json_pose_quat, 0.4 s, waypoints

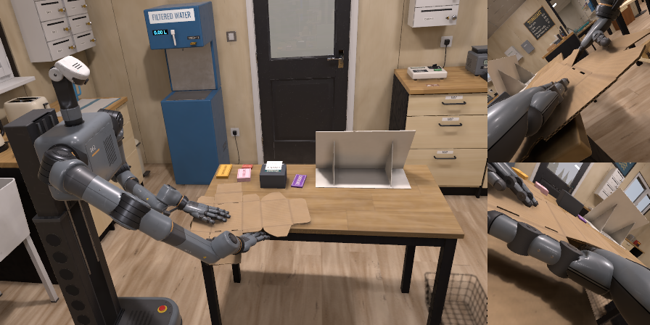R 631 -57 743, 6 22 -97, 51 83 22, 96, tips 124 3 33, 33 142 97, 6 153 101, -22 144 97. L 442 98 762, 25 -1 -97, -97 1 -25, 30, tips 58 -104 74, 34 -144 95, 6 -156 98, -22 -146 95. Base. Camera 806 -1220 1725, -12 89 -44, 99 9 -8
{"right": {"position": [0.631, -0.057, 0.743], "rotation": [0.001, 0.266, 0.957, 0.115], "gripper": 0.096, "thumb": [0.124, 0.003, 0.033], "index": [0.033, 0.142, 0.097], "middle": [0.006, 0.153, 0.101], "ring": [-0.022, 0.144, 0.097]}, "left": {"position": [0.442, 0.098, 0.762], "rotation": [0.086, -0.699, 0.704, -0.093], "gripper": 0.030, "thumb": [0.058, -0.104, 0.074], "index": [0.034, -0.144, 0.095], "middle": [0.006, -0.156, 0.098], "ring": [-0.022, -0.146, 0.095]}, "base": [0.000, 0.000, 0.000]}

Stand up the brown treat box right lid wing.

{"right": {"position": [0.650, -0.050, 0.753], "rotation": [0.012, 0.198, 0.968, 0.155], "thumb": [0.124, 0.001, 0.032], "index": [0.033, 0.143, 0.096], "ring": [-0.022, 0.144, 0.098]}, "left": {"position": [0.438, 0.095, 0.748], "rotation": [0.065, -0.695, 0.713, -0.072], "gripper": 0.016, "thumb": [0.058, -0.103, 0.074], "index": [0.033, -0.140, 0.100], "middle": [0.006, -0.143, 0.111], "ring": [-0.021, -0.140, 0.101]}}
